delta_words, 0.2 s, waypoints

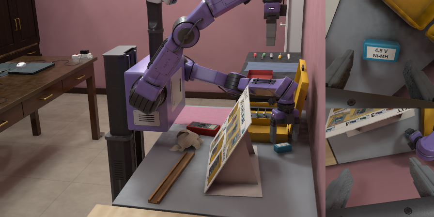R 353 268 1459, 0 100 0, 26 0 96, 94. L 456 698 1614, 0 100 0, 98 0 21, 83. Base. Camera 756, -1 32 95, 100 4 0

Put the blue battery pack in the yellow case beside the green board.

R right 0 L right 1 down 23 away 2 ccw 1 B500500500
